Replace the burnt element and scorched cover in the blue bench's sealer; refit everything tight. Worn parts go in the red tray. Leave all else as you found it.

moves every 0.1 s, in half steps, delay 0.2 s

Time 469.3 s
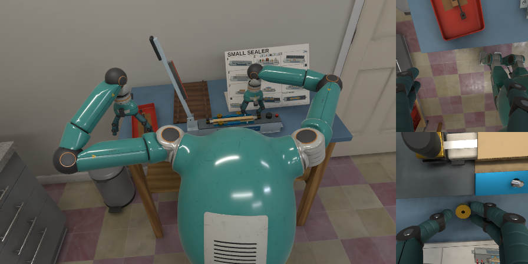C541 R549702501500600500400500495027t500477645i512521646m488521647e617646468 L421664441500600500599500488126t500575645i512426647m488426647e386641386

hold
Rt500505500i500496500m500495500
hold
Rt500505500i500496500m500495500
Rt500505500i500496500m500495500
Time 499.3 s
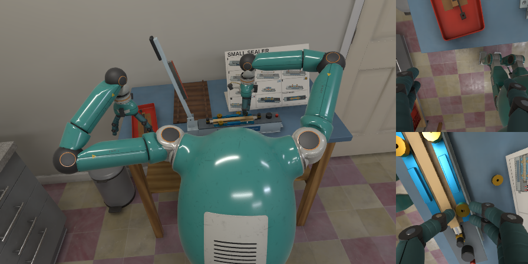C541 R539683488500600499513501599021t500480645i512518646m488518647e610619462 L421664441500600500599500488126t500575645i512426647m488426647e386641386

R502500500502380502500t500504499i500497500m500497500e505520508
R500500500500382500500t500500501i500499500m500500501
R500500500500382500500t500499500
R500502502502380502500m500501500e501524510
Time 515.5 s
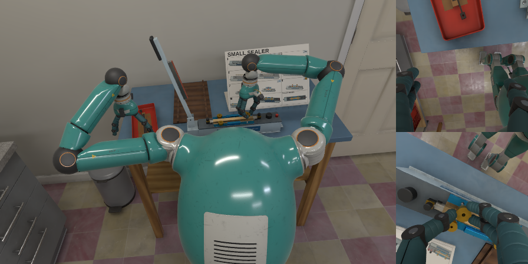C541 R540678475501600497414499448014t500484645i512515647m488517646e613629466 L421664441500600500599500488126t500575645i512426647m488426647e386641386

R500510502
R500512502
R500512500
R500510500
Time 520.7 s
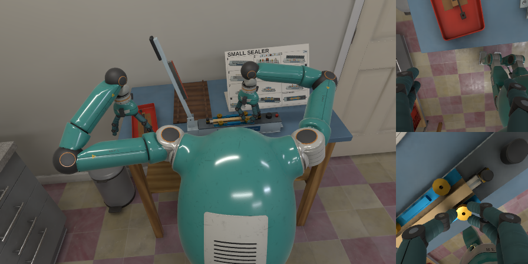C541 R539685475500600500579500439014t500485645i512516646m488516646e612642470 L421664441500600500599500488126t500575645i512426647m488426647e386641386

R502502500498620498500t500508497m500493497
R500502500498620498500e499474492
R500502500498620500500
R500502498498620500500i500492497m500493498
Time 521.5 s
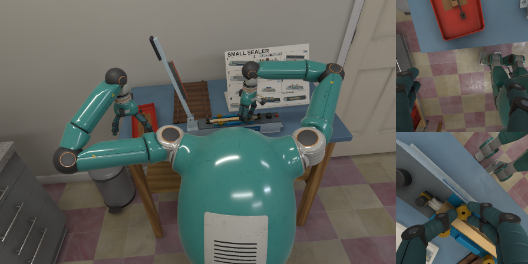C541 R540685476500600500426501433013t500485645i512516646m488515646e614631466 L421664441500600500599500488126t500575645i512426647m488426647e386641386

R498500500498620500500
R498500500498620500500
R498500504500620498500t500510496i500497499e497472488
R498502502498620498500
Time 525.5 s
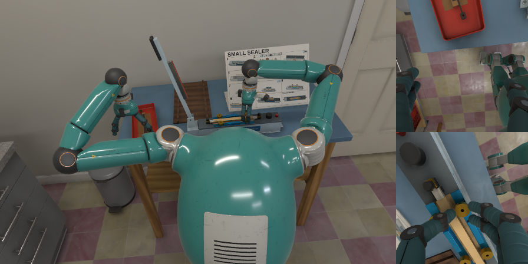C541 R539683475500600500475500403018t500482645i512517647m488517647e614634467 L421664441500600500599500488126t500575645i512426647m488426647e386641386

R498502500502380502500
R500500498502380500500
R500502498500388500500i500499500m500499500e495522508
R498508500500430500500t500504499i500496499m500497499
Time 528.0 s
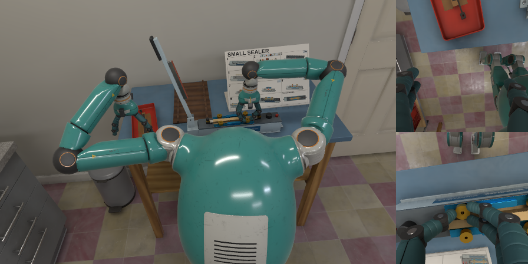C541 R540685475500600500401500515014t500483645i512515646m488514646e614627464 L421664441500600500599500488126t500575645i512426647m488426647e386641386

R498504498498622500500
R498504498498622500500
R498504500498622500500e495472486
R498504500498622498500
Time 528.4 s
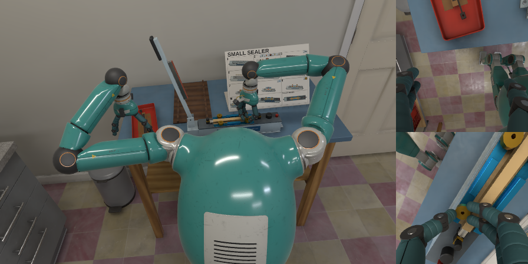C541 R540685475500600500440500580014t500483645i512515647m488514646e614622462 L421664441500600500599500488126t500575645i512426647m488426647e386641386

R498502500498622498500
R498504500498624500500e493472486
R498504500500622500500
R500502500500616500500
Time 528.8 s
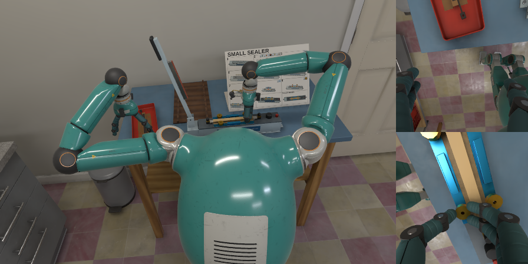C541 R540685475501600500535500594014t500483645i512515647m488515646e612616459 L421664441500600500599500488126t500575645i512426647m488426647e386641386

R500502500498574500500
hold
R500504500500506500500
hold
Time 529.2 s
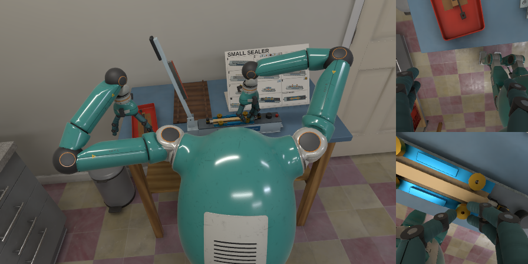C541 R540685475500600500589500545014t500483644i512515647m488515646e611612457 L421664441500600500599500488126t500575645i512426647m488426647e386641386

hold
R500496500t500503500i500497499m500498500
R500490500498494500500t500501500i500499500m500499500
R500492500500452500500t500499500i500501500m500501500e502504502
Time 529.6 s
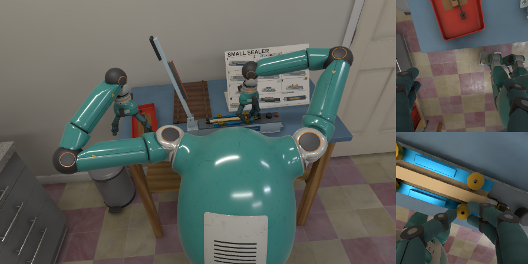C541 R540685475500600500590500544014t500483644i512515647m488515646e611611457 L421664441500600500599500488126t500575645i512426647m488426647e386641386

R500496500502408500500t500496500i500504500m500504500e505516508
R500498500502386502500i500505500m500505500
R502500500500382502500t500497501e509528513
R502500500500382500500
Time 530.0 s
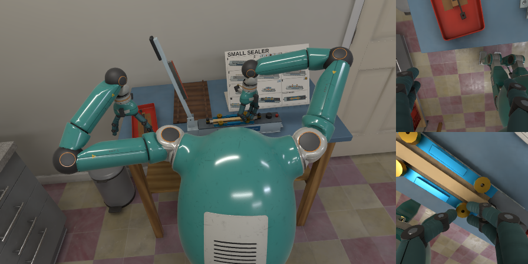C541 R540683475500600500577500564014t500484645i512515647m488515646e612613457 L421664441500600500599500488126t500575645i512426647m488426647e386641386

R502500500502380500500i500499500
R500502500502380502500t500503499i500497499m500498500e505526512
R500502500502382502500t500502500i500498500
R502500500500382500500t500503499i500498499
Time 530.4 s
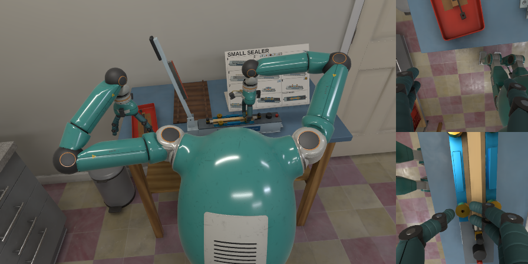C541 R540683475500600500488500599021t500480645i512519647m488519646e613619460 L421664441500600500599500488126t500575645i512426647m488426647e386641386

R500500500500380500500t500500501i500500501e501526514
R500500502502380500500t500503499i500498499m500498499
R500500502502380502500t500499500i500501500m500501500e501522510
R500502500500380502500t500499500i500500501m500500501
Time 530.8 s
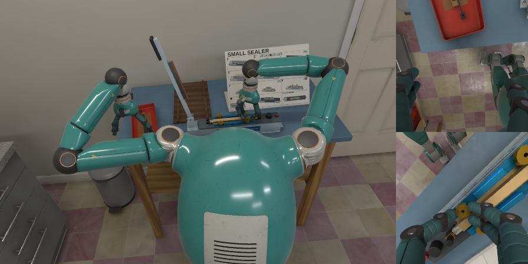C541 R540683475500600500416500554017t500483645i512517646m488517646e614625463 L421664441500600500599500488126t500575645i512426647m488426647e386642386

R500500502502382500500i500501501e499522510
R498500502502380500500
R498500500500382500500e497520510
R500502500500380500500
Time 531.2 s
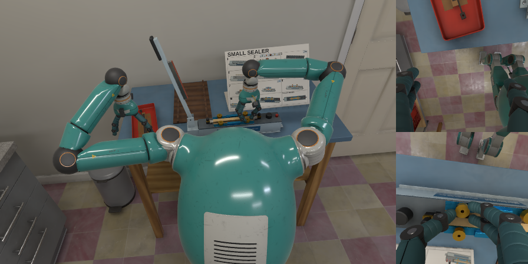C541 R540683475500600500405500468017t500482645i512517647m488517647e614630465 L421664441500600500599500488126t500575645i512426647m488426647e386641386

R498500502500380502500
R498500500500380502500e497526510
R498500500502382502500
R498502500502380502500e497522508
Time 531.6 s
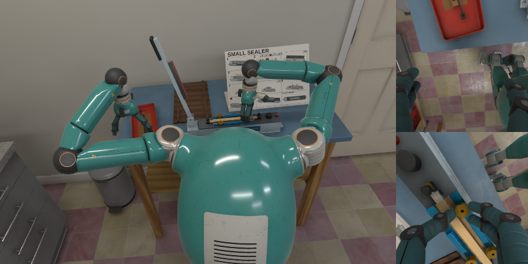C541 R539683475500600500466500406017t500482645i512517647m488517647e613636468 L421664441500600500599500488126t500575645i512426647m488426647e386641386

R500502500502380500500
R500500498500382500500
R498502498500388500500i500499500m500499500e495522508
R498506500500430502500t500503499i500497499m500497499
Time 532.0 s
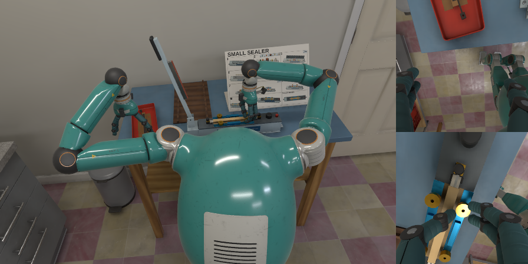C541 R539683475500600500551500414017t500482645i512517647m488517647e613641470 L421664441500600500599500488126t500575645i512426647m488426647e386641386

R500512500500474500500t500502501i500496500m500496500
R500510500t500504501i500499500
Rt500501500i500498500m500499500
R500508500500502500500t500504497i500495498m500497498
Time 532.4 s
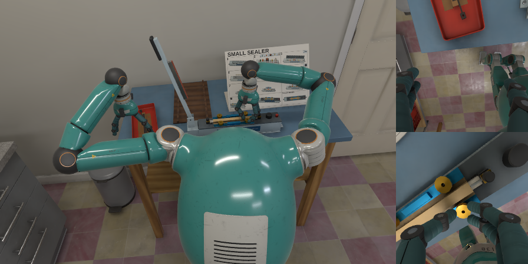C541 R539684475500600500588500452015t500484645i512516647m488515646e612644471 L421664441500600500599500488126t500575645i512426647m488426647e386641386

R500508500500510500500t500504498
R500506502500550500500m500497499
R500506502500594500500i500496499
R502506502498618500500e505480492
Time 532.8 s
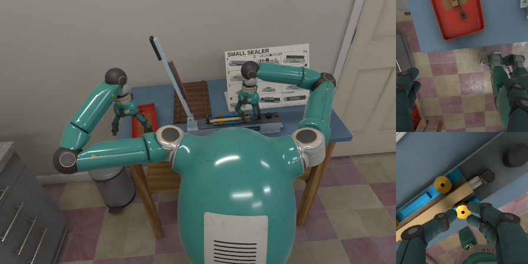C541 R539685475500600500587500450014t500484645i512515646m488515646e612644471 L421664441500600500599500488126t500575645i512426647m488426647e386641386

R502506500498622498500
R502506500498622498500e505472490
R502506500498622498500
R502504500498624498500
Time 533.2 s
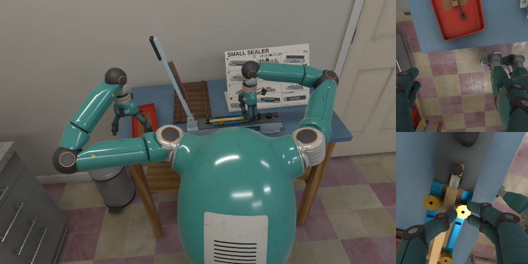C541 R539685475500600500528500404014t500484645i512515646m488515646e613640470 L421664441500600500599500488126t500575645i512426647m488426647e386641385

R502506498498624498500
R502506498500622500500e505478490
R502506498500622500500
R500506498498622500500e503472488
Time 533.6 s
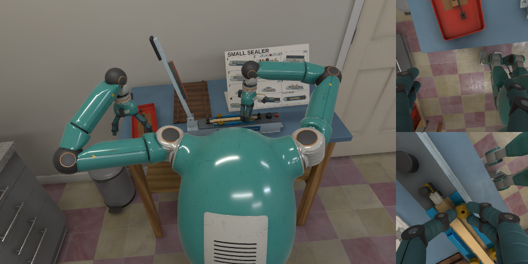C541 R540685475500600500443500418013t500484645i512515646m488514646e614636468 L421664441500600500599500488126t500575645i512426647m488426647e386642386

R500506498496622498500
R500504498498622498500
R500504498498624500500
R500504498498622500500i500499500e501476488
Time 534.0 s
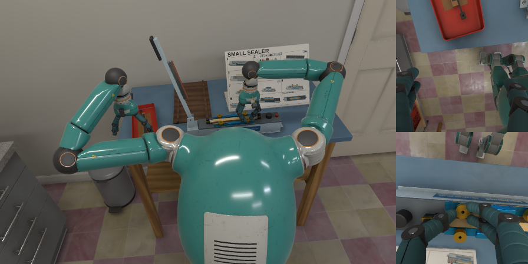C541 R540685475500600500400500492013t500484645i512514646m488514646e614630465 L421664441500600500599500488126t500575645i512426647m488426647e386641386

R498504498498620500500
R498504498498622498500
R498504500498624500500e497474488
R498504500500622500500
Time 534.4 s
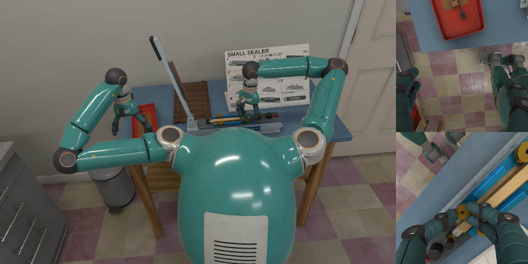C541 R540685475500600500431500573013t500484645i512514646m488514646e614625463 L421664441500600500599500488126t500575645i512426647m488426647e386642386

R500504500500622498500
R498504500498622498500e495470486
R498504500498622500500
R500504500498624500500
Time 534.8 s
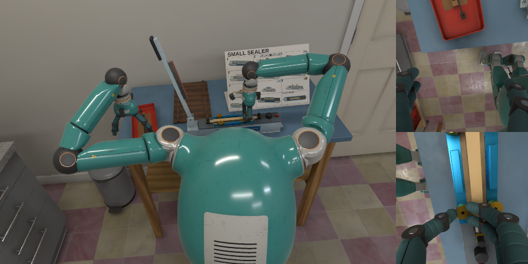C541 R540685475500600500513500599013t500484645i512514646m488514646e613620461 L421664441500600500599500488126t500575645i512426647m488426647e386641386

R500504500498614500500e493476486
R500504502498572500500
R500504500500528500500
hold
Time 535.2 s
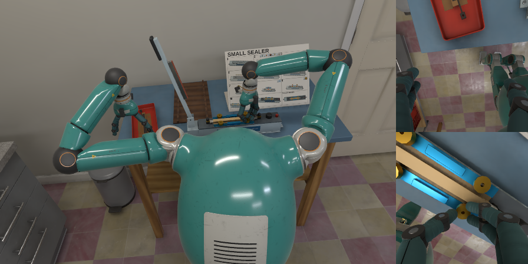C541 R540685475500600500584500554013t500484645i512514646m488515646e612614458 L421664441500600500599500488126t500575645i512426647m488426647e386641386

hold
R500496500t500503499
R500490500500494500500t500501500m500499500
R500492500500452500500t500499500i500501500m500501500
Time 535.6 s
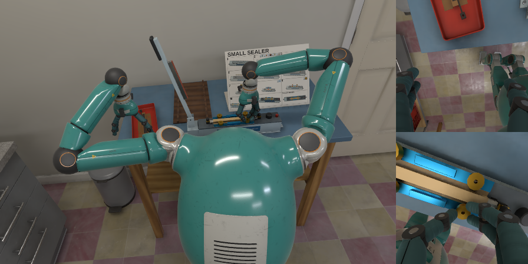C541 R540685475500600500590500543013t500485645i512514646m488515646e612613457 L421664441500600500599500488126t500575645i512426647m488426647e386642386

R502498500500408500500t500496500i500503500m500504500e507520512
R502500500500386500500t500496500i500504500m500504500
R502500500502382502500t500496500i500504500m500503500e507524512
R500502500502382502500t500497501
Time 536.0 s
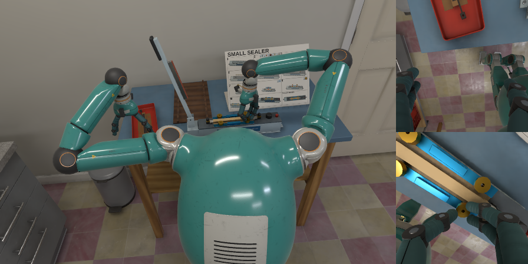C541 R540684475500600500570500572013t500484645i512515646m488515646e612615458 L421664441500600500599500488126t500575645i512426647m488426647e386641386

R500500500502380502500i500501501
R502500500500380500500t500503500i500497500m500498500e503524512
R502500500500380500500t500502500i500498500
R500500500502380500500t500504499i500497499
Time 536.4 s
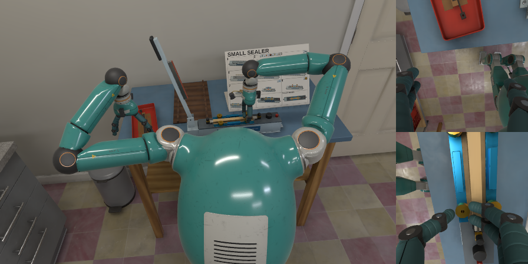C541 R540684475500600500500500600020t500480645i512518646m488518646e614621461 L421664441500600500599500488126t500575645i512426647m488426647e386641386

R500500502502382502500t500499500i500499500m500501500e501526512
R500502500500380502500t500500501i500501500m500500501
R500502500500380500500t500499501e499520510
R500500502502380500500i500501500
